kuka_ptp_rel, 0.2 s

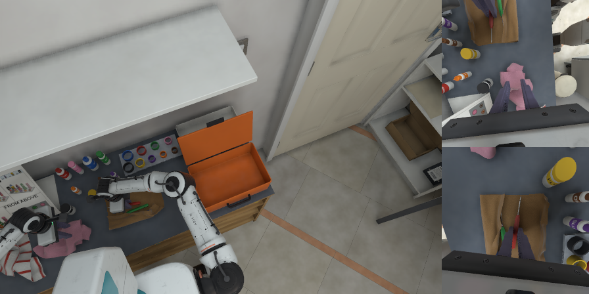R joints 89 -3 -114 65 100 -68 -10, 484 43 14, -1 0 -100, 97 -23 -1, 13. L joints 100 56 -108 108 93 -79 -40, 438 271 112, 0 -1 -100, -100 1 0, 30. Torso joints 354. Base. Camera 63 -234 1281, 38 -15 -91, -38 -93 -1

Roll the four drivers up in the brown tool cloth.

R: PTP_REL {A1 1.31, A2 0.91, A3 0.80, A4 1.67, A5 0.27, A6 -0.93, A7 0.52}
R: GRIP(8.7)
L: PTP_REL {A1 -0.77, A2 -1.67, A3 -0.02, A4 -0.85, A5 0.01, A6 0.22, A7 0.81}
L: GRIP(35.7)
